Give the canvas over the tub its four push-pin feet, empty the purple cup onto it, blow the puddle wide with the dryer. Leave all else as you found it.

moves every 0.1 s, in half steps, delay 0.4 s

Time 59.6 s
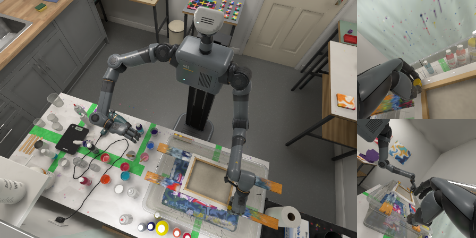C562 R438749348557577472570437468055t517511624i527582625m506583625r484582621e410710446 L575778262488599492506509599000t516463621i525439625m506456621r486457556e596755374

Lt500501500i500499500m500499500
Lt500501500i500498500m500498500
L500498503t500502500i500498499m500497500
L499478502t500506500i500496499m500491501r500501502
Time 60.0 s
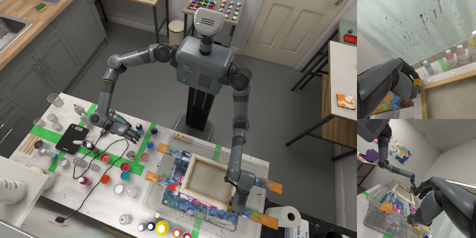C562 R438749347557578473570437467055t517511624i527582625m506583625r484582621e410710446 L575778262488599492506509599000t516463621i525438625m506456621r486457556e597755375

L498458506t500513501i501490499m500475502r500501505
L486454527501502498500t500517502i501485499m500469502r500502508
L474464553502502494500t500512502m500473502r500502507
L460480580503504492500t500505501i500497500m500491501r500501505
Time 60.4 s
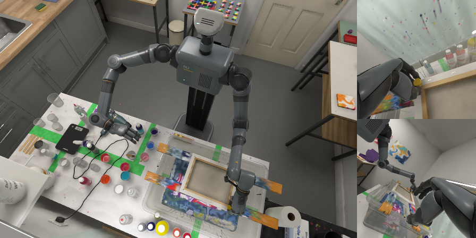C562 R438749347557578473570437467055t517511624i527582625m506583625r484582621e410710446 L575777262488599492506509599005t516465622i525435625m506453621r486457556e597755375

L448490599506504492500i500504501m500501501r500500503
L445494607507504491500m500505501
L446494608507504491500
L445496609507506491500r500500501
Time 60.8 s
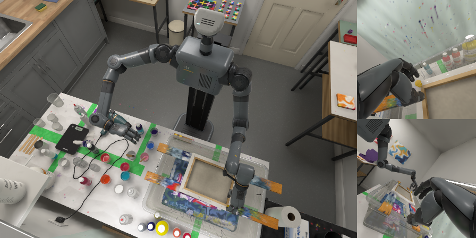C562 R438749347557578473570437467055t517511624i527582625m506583625r484582621e410710446 L571768270491599492508508599044t516481623i527421624m506421623r487460564e597756376

L445496609507506491500e498514549
L444498608507504491500e497512543
L444500608507504491500e492510542
L445500609509506492500
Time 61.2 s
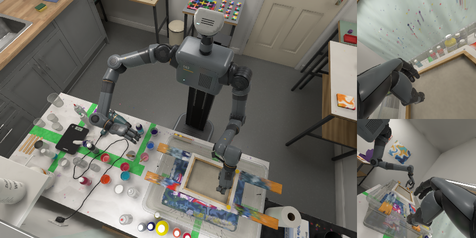C562 R438749347557578473570437467055t517511624i527582625m506583625r484582621e410710446 L558767296498600497512503599038t516480623i526426625m506426625r487460566e595763392

L445502609510506490500
L444504608509504489500
L444504608507504491500
L445506609507506491500
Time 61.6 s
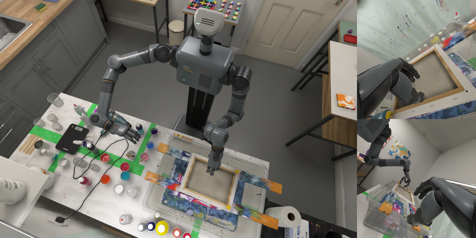C562 R438749347557578473570437467055t517511624i527582625m506583625r484582621e410710446 L548766317504600501514499599038t516480623i526426625m506426625r487460567e595765400

L445512609509506492500
L446522605509506492500
L446532602507506491500
L449548592505506496500e505498532
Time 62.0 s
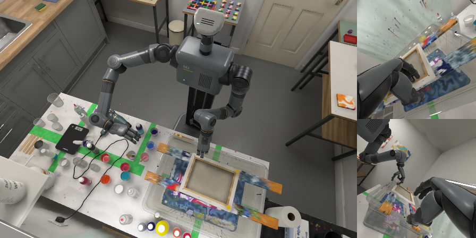C562 R438749347557578473570437467055t517511624i527582625m506583625r484582621e410710446 L535767344513599506518492598038t516480623i526426625m506426625r487460567e592767410

L454566578503506500500
L462588559501506506500
L467602545496506512500
L469610539493504515500
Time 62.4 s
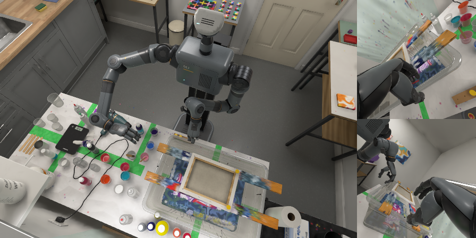C562 R438749347557578473570437467055t517511624i527582625m506583625r484582621e410710446 L525772364518598509521487597038t516480623i526426625m506426625r487460567e590767415

L469612537493504515500e539490512
L468620528496506515500m500494501e528494499
L468614518496504515500m500498500e517496498
L477602513496502512500e508498496
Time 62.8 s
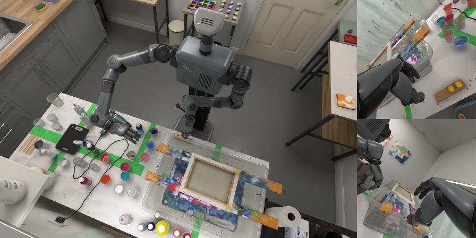C562 R438749347557578473570437467055t517511624i527582625m506583625r484582621e410710446 L516791376513599506526490596036t516480623i526426625m506431624r487460567e597765422

L488584509495500509500e503500492
L496548505497500508500
L500516500
hold
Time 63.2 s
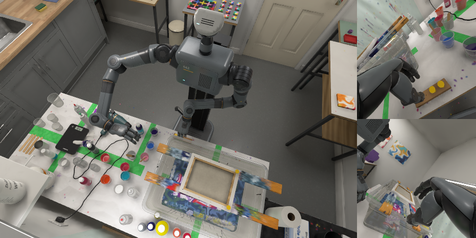C562 R437749346557578473570437467055t517511624i527582625m506583625r484582621e410710446 L509815383504600502529497596038t516480623i526426625m506426625r487460567e603764424

hold
L500500500
hold
hold
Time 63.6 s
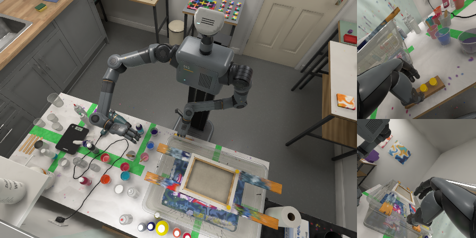C562 R438749347557578473570437467055t517511624i527582625m506583625r484582621e410710446 L508824383499600500529500596038t516480623i526426625m506425624r487460567e603764423

hold
L498518499
L498536496500500497500
L500536497
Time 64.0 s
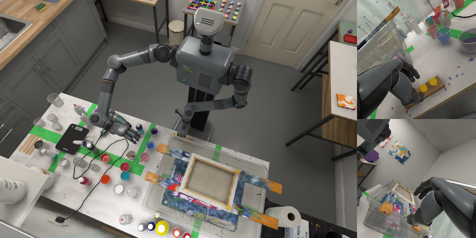C562 R438749347557578473570437467055t517511624i527582625m506583625r484582621e410710446 L508824383499600500529500596038t516480623i526426625m506425624r487460567e603764423

L500526500
L500514500
hold
hold
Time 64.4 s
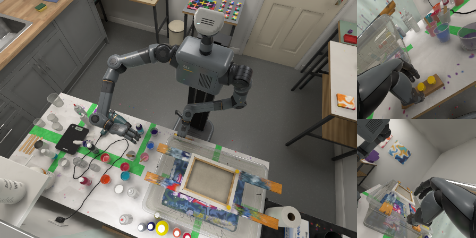C562 R438749347557578473570437467055t517511624i527582625m506583625r484582621e410710446 L508829383501600500529500596038t516480623i526426625m506425624r487460567e602764423

Lt500497500i500504500m500503500
Lt500495500i499506500m500505500
hold
Lt500496500i499506500m500505500
Lt500496500i499506500m500505500
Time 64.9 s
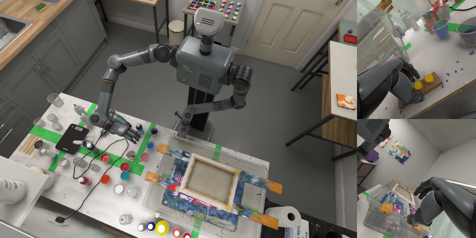C562 R438749347557578473570437467055t517511624i527582625m506583625r484582621e410710446 L508832383501600500529500596038t516480623i526426625m506426624r487460567e601765422

Lt500496500i499506500m500505500
Lt500496500i499506500m500505500
Lt500496500i499506500m500505500
Lt500496500i499507500m500505500
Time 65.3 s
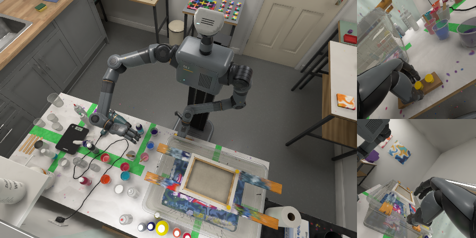C562 R438749347557578473570437467055t517511624i527582625m506583625r484582621e410710446 L508832383501600500529500596025t517475624i525434625m506432625r487460567e602765422

Lt500501500i500501499m500505500
Lm500505500
Lm500505500
Lm500505500
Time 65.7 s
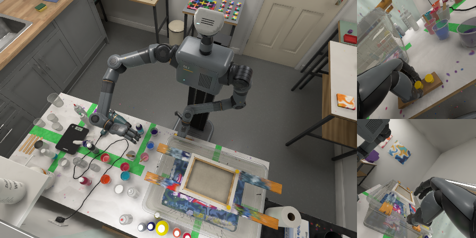C562 R438749347557578473570437467055t517511624i527582625m506583625r484582621e410710446 L508832383501600500529500596015t516471624i525441625m506438625r487460567e602765422

Lm500505500
Lt501493499i500502500m500502499
Lt502479494i499509497m500507495r500500498
Lt500494500i500504500m500502500r500501500
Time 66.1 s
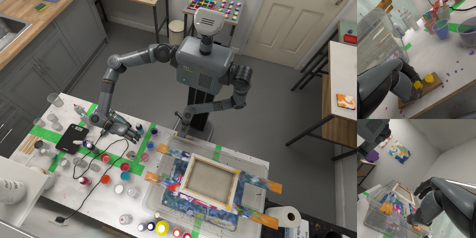C562 R438749347557578473570437467055t517511624i527582625m506583625r484582621e410710446 L508832383501600500529500596015t516473624i525440624m506443625r487460567e602765422

Lt501496499i500503499m500502500r500500499
Lt503484495i499511496m500506498r500500498
Lt504477491i499513495m500509495r500500497
Li499513495r500500497
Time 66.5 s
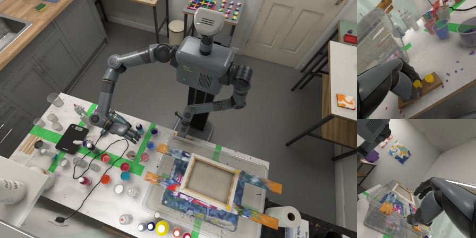C562 R438749347557578473570437467055t517511624i527582625m506583625r484582621e410710446 L508832383501600500529500596006t516466623i525440624m506449622r487460566e602765422

Lt503478492i499515495m500507497r500500497
Li499516494m500504498r500500497
Lr500500497
Li499517493r500500497
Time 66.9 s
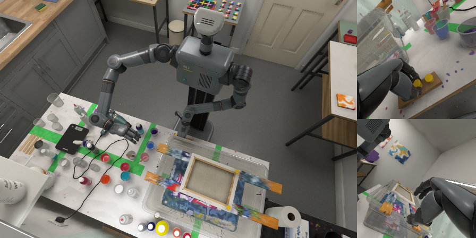C562 R438749347557578473570437467055t517511624i527582625m506583625r484582621e410710446 L508832383501600500529500596002t517465622i525440624m506453621r487460563e602765422

L500498500
L500490500
L500480500t504479492m500503499r500499498
L502474501
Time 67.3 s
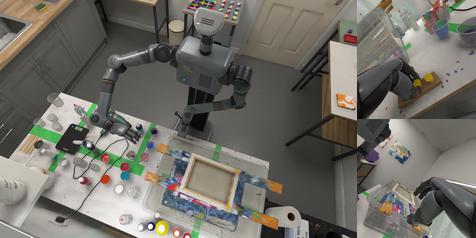C562 R438749347557578473570437467055t517511624i527582625m506583625r484582621e410710446 L508832383501600500529500596001t516464622i525440625m506454622r487460560e602765422

L502474501
L500482500r500499499
hold
hold
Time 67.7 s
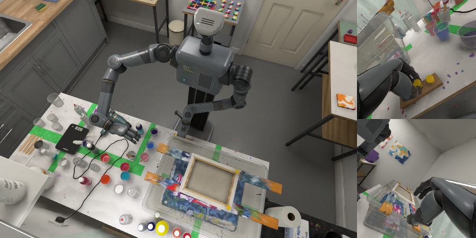C562 R438749347557578473570437467055t517511624i527582625m506583625r484582621e410710446 L508828383501600500529500596001t516464622i525440625m506454622r487459557e602764423

hold
L500450500e506498499
L500400497e508498503
L497382490502502501500t505476490i498519493m500504498r500499500
L495382486499504502500t506473488i498521492m500505497
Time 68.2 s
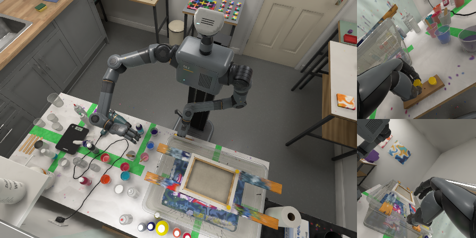C562 R438749347557578473570437467055t517511624i527582625m506583625r484582621e410710446 L508826383501600500529500596001t516464622i525440625m506454622r487458557e602764423

L494382482499504502500t506470485i498522490m500507496
L492384478499504502500t506470486i498523490e468508485
L494388472499504502500e462510478
L497398462500506500500m500505497e454510474
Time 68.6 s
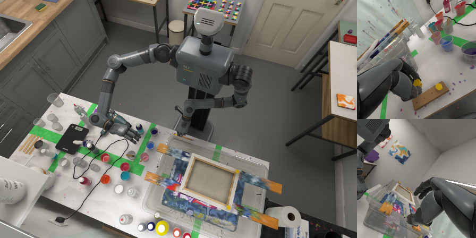C562 R438749347557578473570437467055t517511624i527582625m506583625r484582621e410710446 L507805382500600500530500595001t516464622i525440625m506454622r486458556e602764424

L501418440499506502500t506473488i498522490m500504498e457510467
L505440418499506502500t505480492i498518492m500500501e465506457
L512460400500504503500e485502428
L513472389499504504500t505478491i498519492m500501499e498496415
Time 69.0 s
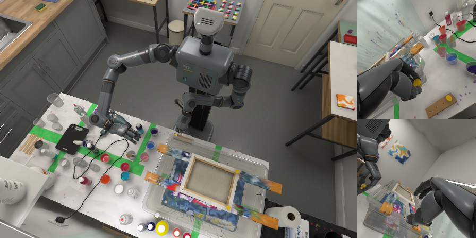C562 R438749347557578473570437467055t517511624i527582625m506583625r484582621e410710446 L506783377498600499533502595000t516464622i525440625m506455621r486457556e597765422

L514482381498506503500t505480492e498494428
L514490381498506503500t505477491i498520492m500503498
L514494384498506503500t505474489i498522491m500504498
L514498384498506503500t506471486i498524490m500506497
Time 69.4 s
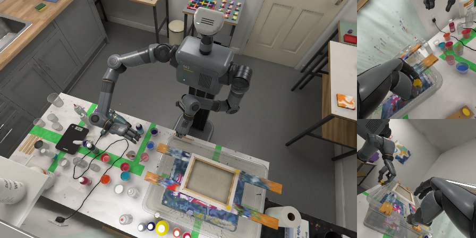C562 R437749347557578473570437467055t517511624i527582625m506583625r484582621e410710446 L507769360497600499537502593001t516464622i525440625m506454623r486457557e590767411

L513502383498504503500i498524489
L514504381498504503500m500505497
L515506380498504503500
L514508381498504503500
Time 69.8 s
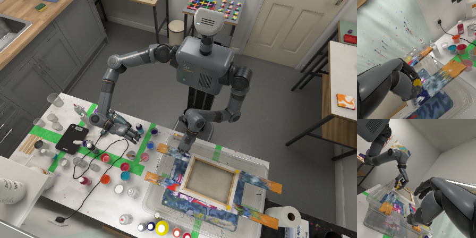C562 R438749347557578473570437467055t517511624i527582625m506583625r484582621e410710446 L510766334494600499541503591000t517464622i525439625m506454622r486457557e589765397

L513510386496504502500
L513514396496504502500
L511524420
L508532448499502502500
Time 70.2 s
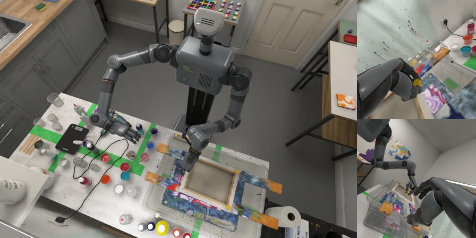C562 R438749347557578473570437467055t517511624i527582625m506583625r484582621e410710446 L513767308492600499544505589000t516463622i525439625m506454622r486457557e586761384

L505524474
hold
hold
Li498525488m500504498
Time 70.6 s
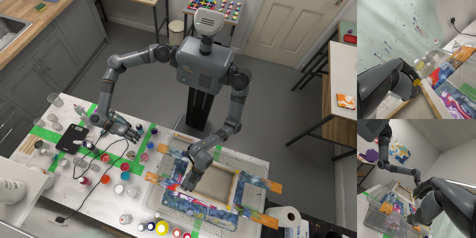C562 R438749347557578473570437467055t517511624i527582625m506583625r484582621e410710446 L515769286491600498547506588000t516463622i525439625m506454622r486457557e585755373

hold
hold
L492508501
L485514503
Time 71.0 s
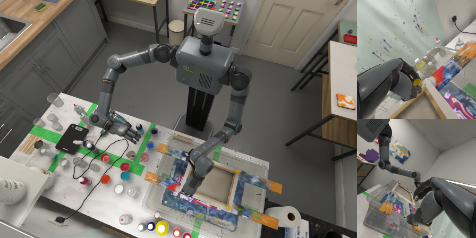C562 R438749347557578473570437467055t517511624i527582625m506583625r484582621e410710446 L515772283490599498548507588000t516463622i525439625m506454622r486457557e585755372

L485514503
L490510503
L496508499
L499508494
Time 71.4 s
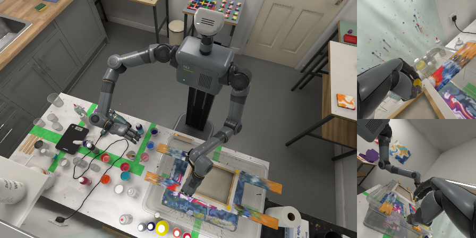C562 R438749347557578473570437467055t517511624i527582625m506583625r484582621e410710446 L514774283490599498548507588000t516463622i525440625m506454622r486457557e584755372

L501508496
L500508500i498525489m500502499
L500514500
L500520500
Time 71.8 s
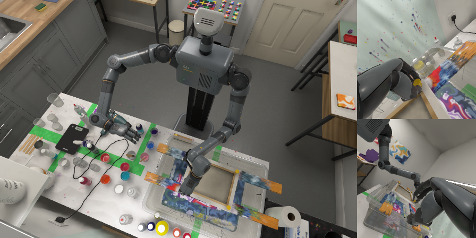C562 R438749347557578473570437467055t517511624i527582625m506583625r484582621e410710446 L512776283490599497548507588000t516463622i525439625m506455622r486457557e583755372

L500526500
L500534500
hold
L501530498t505471486i498520492m500509493
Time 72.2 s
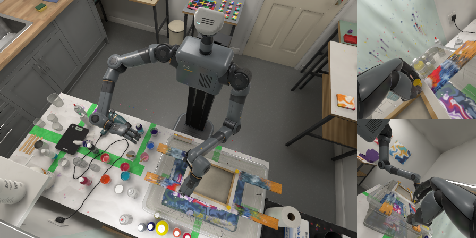C562 R438749347557578473570437467055t517511624i527582625m506583625r484582621e410710446 L512777283490599497548508588000t516463622i525439625m506455622r486457557e583755372

hold
L501530498
L501528498t504478491i499515495m500506496
L501516498501500498500t501492498i500506499m500502499
